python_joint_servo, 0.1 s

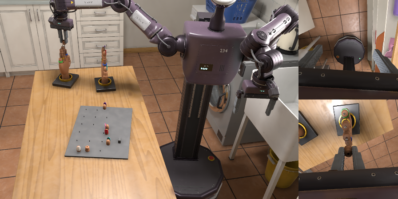R joints 21 133 -100 51 -56 73 40, -89 -778 1123, 0 0 -100, -19 -98 0, 16. L joints 143 -1 -135 68 -77 64 143, 538 61 1184, 0 0 -100, 0 -100 0, 110. Torso joints 705. Base. Camera 1379 -353 1829, -81 3 -59, 0 100 6
right.servo_j([0.368, 2.327, -1.740, 0.889, -0.969, 1.277, 0.691])
right.gripper.move(0.016)
left.servo_j([2.491, -0.010, -2.349, 1.180, -1.347, 1.120, 2.500])
left.gripper.move(0.110)
torso.move(0.705)
base.move(0.000, 0.000, 0.000)

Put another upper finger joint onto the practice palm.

right.servo_j([0.378, 2.327, -1.738, 0.896, -0.971, 1.263, 0.692])
right.gripper.move(0.000)
